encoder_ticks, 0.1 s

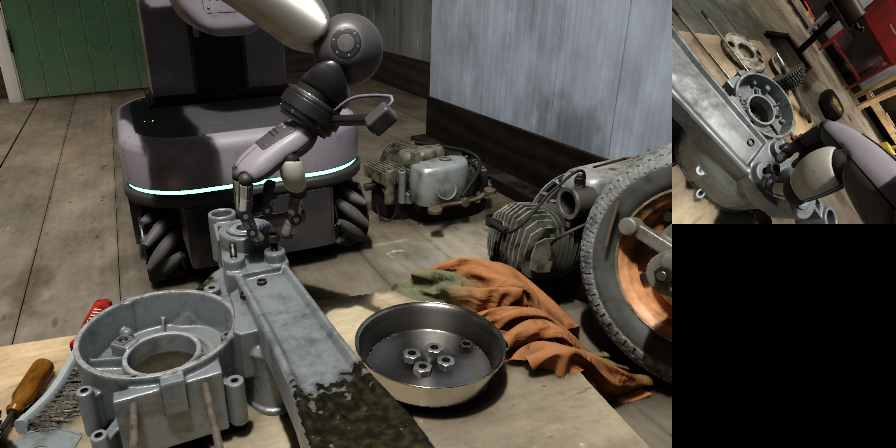R joints 97 2 49 66 95 87 -31, 536 -56 217, 0 0 -100, 3 -100 0, 9, tips 13 24 104, 13 55 105, 6 37 62, -8 34 55. Torso joints 157. Camera 1096 -178 465, -87 30 -39, 34 94 -4
3149,2069,2600,2797,3129,3042,1695,9,13,24,104,13,55,105,6,37,62,-8,34,55,157

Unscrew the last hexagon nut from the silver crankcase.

3144,2065,2603,2781,3139,3051,1702,5,13,28,104,14,50,105,6,37,62,-8,34,55,157
